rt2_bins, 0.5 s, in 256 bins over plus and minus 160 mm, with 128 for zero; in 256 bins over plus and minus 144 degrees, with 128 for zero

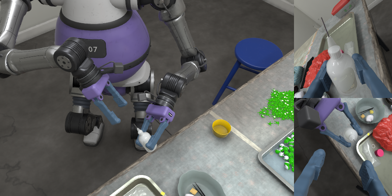R 490 164 211, 17 54 -82, 98 -10 14, 60. L 533 251 119, 88 -34 -34, -48 -72 -50, 31. Camera 995 307 863, -65 -7 -76, -11 99 0

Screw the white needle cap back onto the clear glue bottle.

0 115 111 134 128 128 128 102 127 207 134 120 129 134 199
